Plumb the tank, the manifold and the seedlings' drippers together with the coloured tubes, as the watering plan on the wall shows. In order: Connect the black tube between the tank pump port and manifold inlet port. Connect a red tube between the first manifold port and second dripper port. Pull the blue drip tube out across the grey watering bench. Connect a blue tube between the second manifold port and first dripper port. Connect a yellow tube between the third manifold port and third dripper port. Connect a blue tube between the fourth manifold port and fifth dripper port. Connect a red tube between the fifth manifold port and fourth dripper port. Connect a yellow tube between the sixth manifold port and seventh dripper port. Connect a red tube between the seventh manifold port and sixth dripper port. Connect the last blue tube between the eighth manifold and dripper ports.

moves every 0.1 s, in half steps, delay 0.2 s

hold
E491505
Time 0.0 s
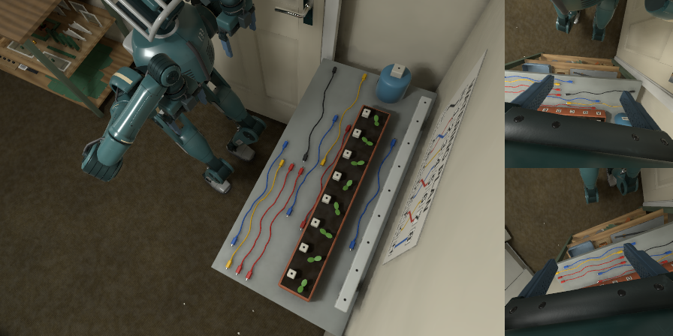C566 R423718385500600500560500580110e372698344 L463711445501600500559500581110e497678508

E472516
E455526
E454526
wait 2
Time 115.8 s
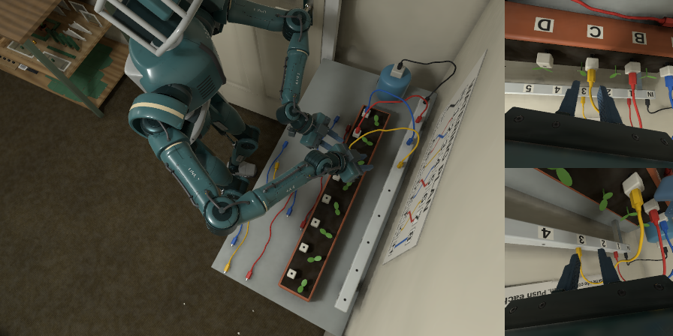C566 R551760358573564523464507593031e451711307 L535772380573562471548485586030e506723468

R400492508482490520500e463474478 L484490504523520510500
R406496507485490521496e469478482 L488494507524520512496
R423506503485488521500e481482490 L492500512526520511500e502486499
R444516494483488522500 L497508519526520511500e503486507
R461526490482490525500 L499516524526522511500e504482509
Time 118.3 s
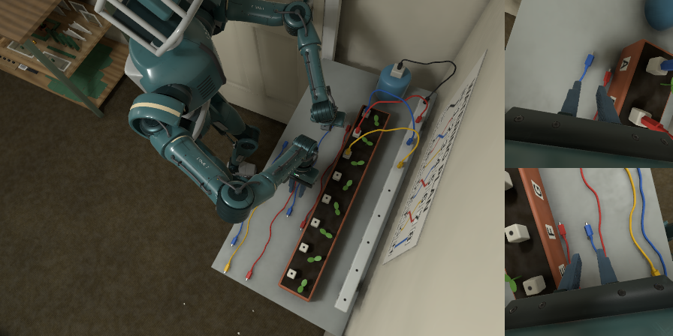C566 R497789345483592464415505552027e460705314 L534791414524591534592490463026e506711463

R491512493491496510500 L501508514512510504500
R496506495495498504500 L501504508505504502500
L501502502503502501500
L500500500
hold
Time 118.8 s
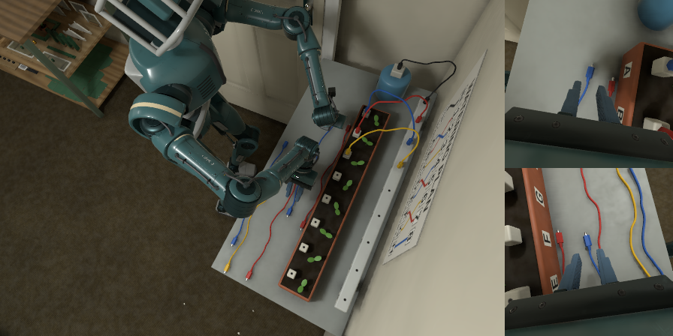C566 R494793342476587456412500548027e464708318 L535793419524587544588500452026e505713460

hold
hold
hold
R501502502
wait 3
R498508494500498500497 L501508504
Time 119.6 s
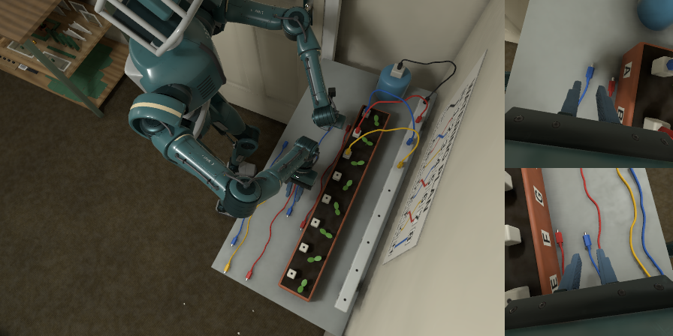C566 R494793343476587456412500548027e464708318 L535793419524587544588500452026e505713460

R496518491 L506520509500502500500
R493530483500496500500 L510532515500506500500
R491538478498494501500 L514540520500508500500
R491542478500494500500 L514544525500508500500
R492540480500496500500 L513544523500506500500
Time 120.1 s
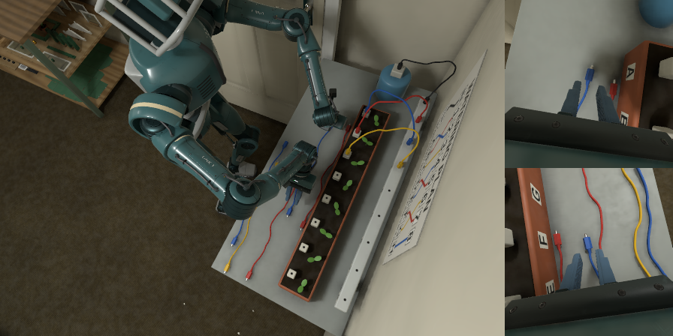C566 R493799339477587455411500545024e463711318 L537800422525587543586500449026e505716462

R493534481500498500500 L511536517499504498500
R493528483500498500500e497506499 L510528513e498510501
R496518489 L506518510
R498510494 L502512506
R497508499
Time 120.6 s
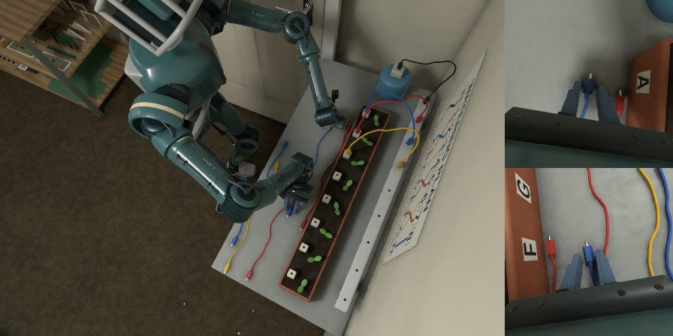C566 R491807335478587455410500543023e461714317 L540808426527586542584500446026e505720463

hold
hold
R497504499500500500477 L501506502500500500474
hold
hold
hold
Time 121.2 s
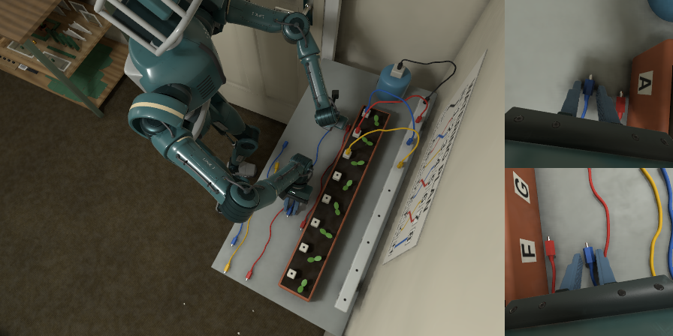C566 R490808335479587455410500543016e461715317 L540809427527587542584500446021e505721463

hold
hold
R506492504505500496500 L500494494494500502500
R510478513510500494500 L495480487490500506500
R512458525519500493500 L487458477481500512500
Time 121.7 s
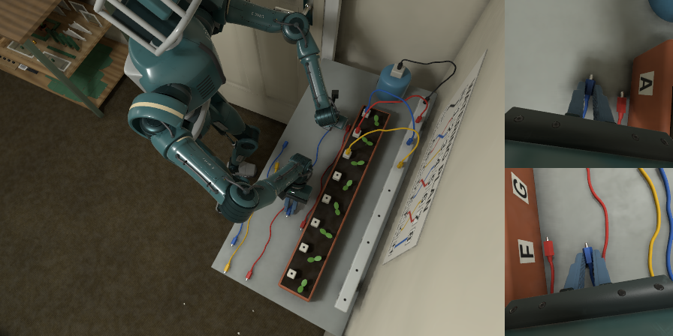C566 R490808335479587455410500543015e461714316 L540809427527587542584500446015e505721464

R514442531526500490500 L478444466475500514500
R516438528528502484500 L475442454471498514500
R514442518527504483500 L473448442470494512500
R511450500527508481500 L471458432470488510500e503482503
R507456486525512481500 L471466423470482506500
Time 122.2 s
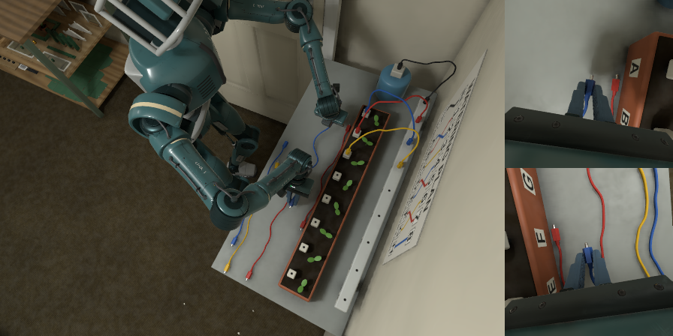C566 R494796341488595472410501543015e454708310 L536798419518595525585498447014e508714471

R505460481523512482500e436484463 L469472418469480504500
R506460478520512481500e431484467 L469474418470480501500
R506460476520514479500e433490473 L471474417470480501500
R506460476522514480500 L471472417470480501500
R506458476522512480500 L473472416468480502500
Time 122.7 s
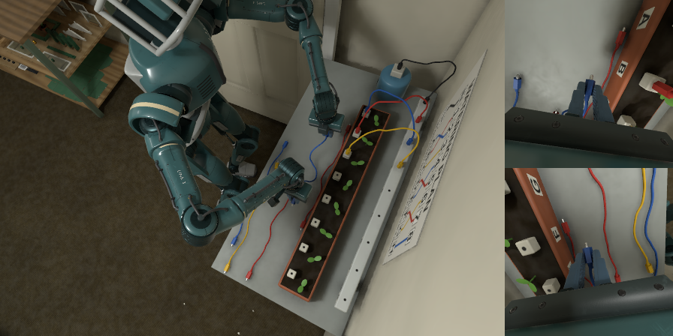C566 R496784338505600495415507553015e437703299 L527788398511599499592490463014e508712469

R506458476520512479500 L473472416468482500500
R506458476520514481500 L472472419470482499500
R506458476522514480500 L474470418470480501500e493498473
R507458475522512480500 L473470416470480501500
R507458475522512478500 L474470418470480501500
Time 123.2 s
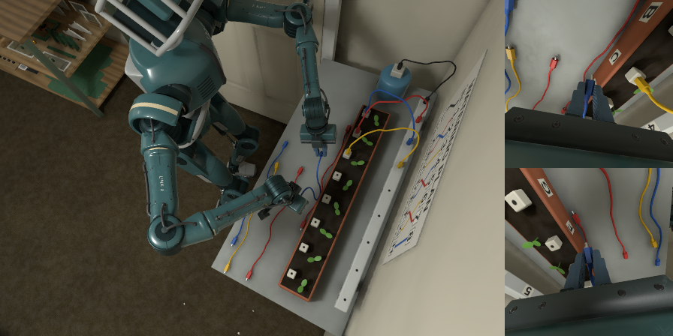C566 R497772331524596512425511565015e418703294 L519780375512595473597483485014e506714463

R507458475522512478500 L474472420468480502500
R512460476520512481500 L476472424470482501500
R530468477520512481500 L483476436472484500500
R551476482520510481500 L493484451472484500500
R575486487521508483500 L503492471474488500500
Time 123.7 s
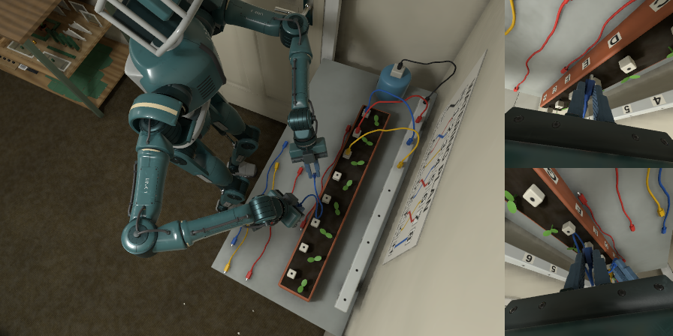C566 R500760324545585527436510576015e403704294 L512771353518585450598485509014e503715454

R593494491519508484500 L510496483477490501500
R602496491519508482500e570500502 L514500488477490501500
R601498494519508482500e575504509 L515502490478492500500
R598500502515506483500e574512513 L513502490481492501500
R597502515514506486500e574520518 L515500490481492501500
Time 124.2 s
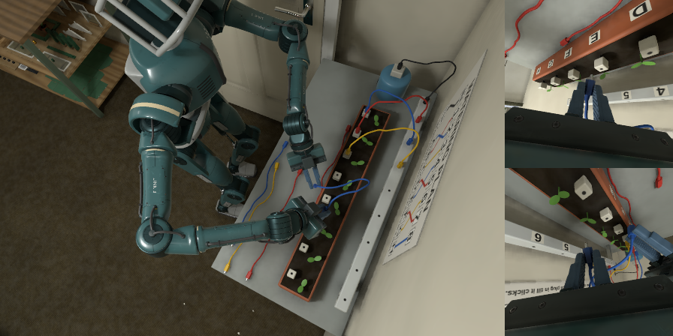C566 R521756320561570537444506582015e414704294 L513769344524571434597490524014e502721455

R592506530511506489500e578518523 L517502489483494500500
R589508544507504491500e576518528 L517502489485494500500
R587508551508502493500e576520534 L517502489487494499500
R585510552508502493500 L517502489487494501500
R583508551506504493500 L515502490487494501500
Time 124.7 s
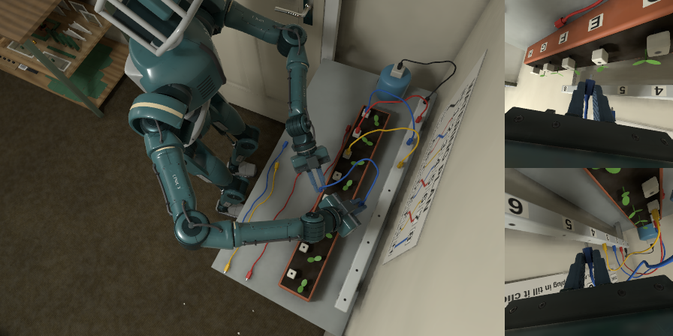C566 R547757325571557541448502586015e436709299 L517769341528559424595495532014e501728457

R575508548505504496500 L513502490489496500500
R557506535505502496500 L510500492491498499500
R536506525503500497500 L507502495494498500500
R518502512 L503500497
hold
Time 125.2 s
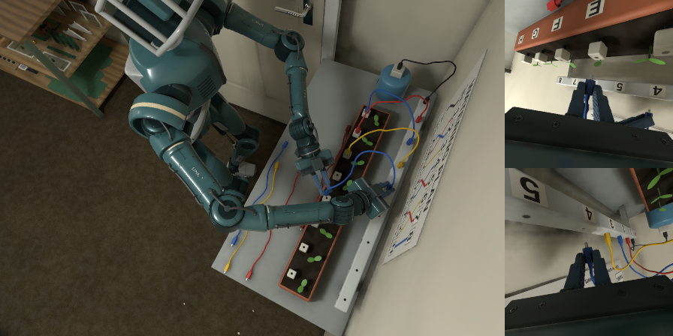C566 R568759336575551543451500587015e454715311 L521770338531551420593499536014e499733456

hold
hold
R499506498 L501508502
R499514496 L501516502
R497522497 L501526502
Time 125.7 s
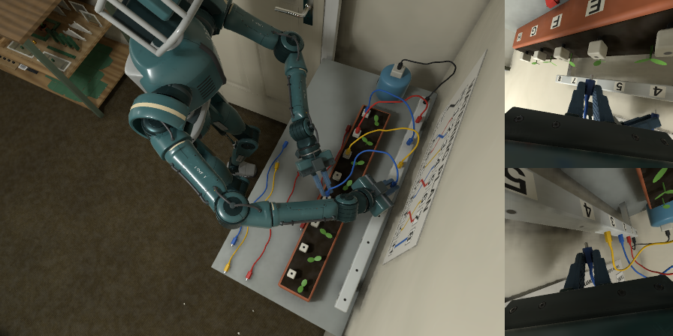C566 R570760338575550543450500587015e456717312 L521770338532550419593500537014e498734456

R497528499 L501532502
R499530498 L501532502
R500530500 L500530500
R500528500e502512506 L500528500e493508494
R500532500e503510507 L500530500
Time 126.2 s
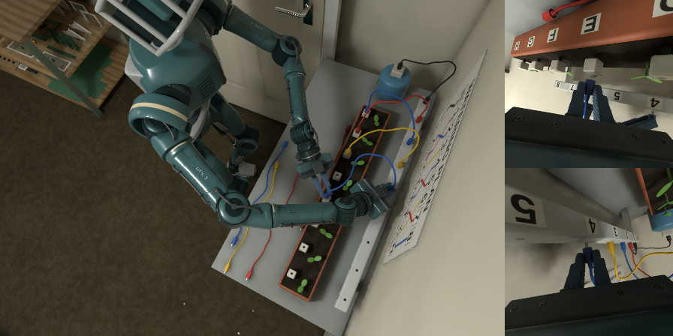C566 R570766337575550543450500587015e456721313 L522777338532550419593500537014e496738456

R500534500 L500532500
R500534500 L500530500
L500528500
R500528500500500504500
R500522500 L500522500
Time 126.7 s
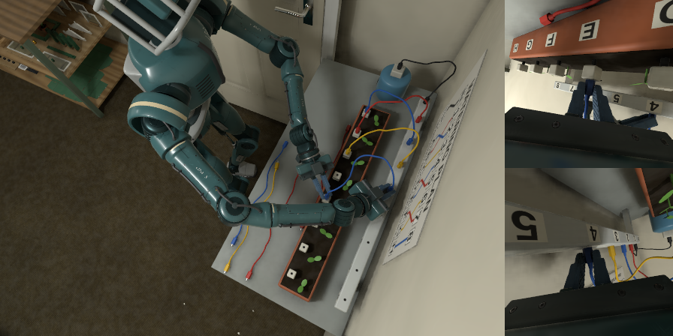C566 R570769337576548543451501587015e457723315 L522779338533547418593500537014e495740456

R500514500 L500514500
R500506500 L500506500
R500500500 L500500500
R499498498 L500498500
hold
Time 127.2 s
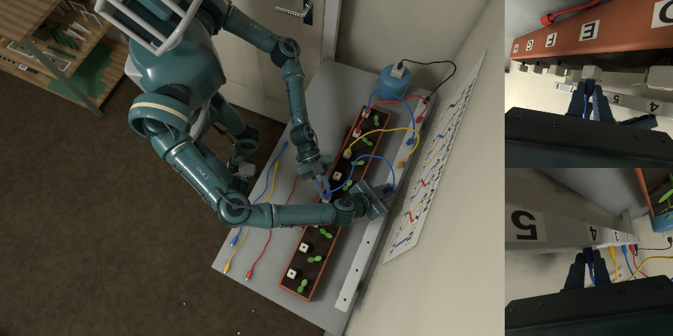C566 R570769337576549543451500587015e456722314 L522779338532549419593500537014e495739456

hold
R499498498500500500516 L500498500500500500516
hold
hold
hold
